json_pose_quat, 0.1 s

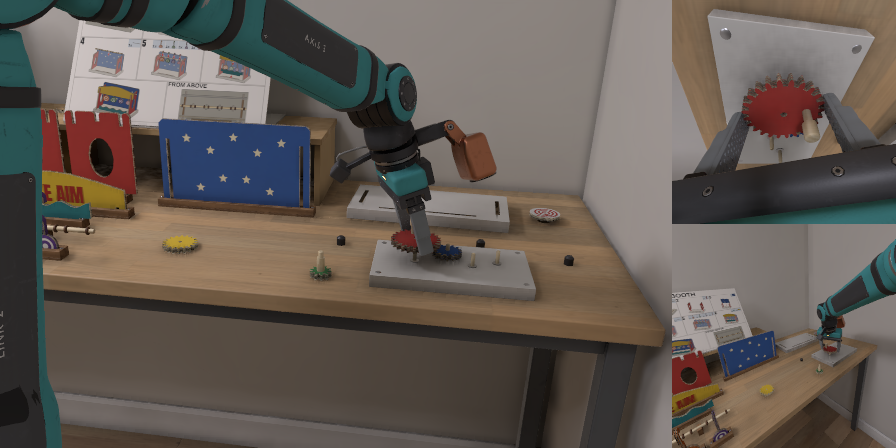R 649 -250 843, 16 -25 -95, 85 53 0, 75. Camera -252 -441 1210, 88 31 -36, 34 -94 2
{"arm": {"position": [0.649, -0.250, 0.843], "rotation": [0.133, 0.479, 0.865, -0.071], "gripper": 0.075}}

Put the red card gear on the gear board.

{"arm": {"position": [0.648, -0.251, 0.833], "rotation": [0.133, 0.479, 0.865, -0.072], "gripper": 0.067}}
